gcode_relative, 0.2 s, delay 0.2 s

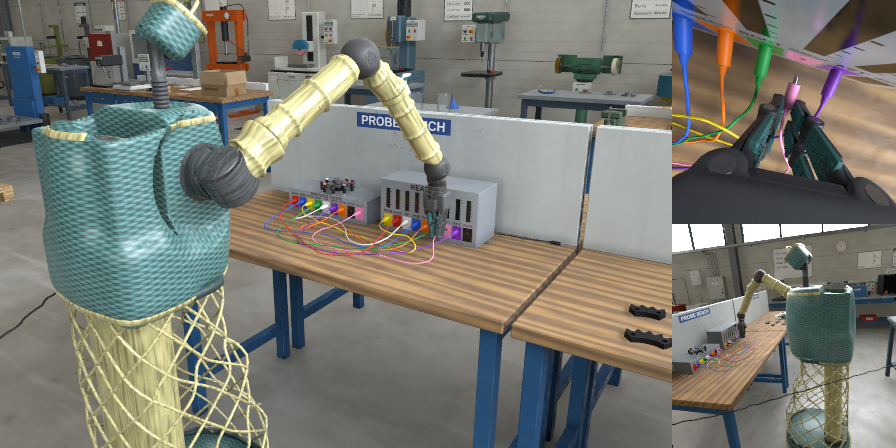R 828 -406 63, 8 0 -100, 5 -100 0, 13. Base. Camera -949 -1403 774, 73 60 -32, 63 -78 -2

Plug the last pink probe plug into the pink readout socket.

G91 G1 X8.0 Y0.1 Z-0.1 A0.0 B0.0 C0.0 S6.9
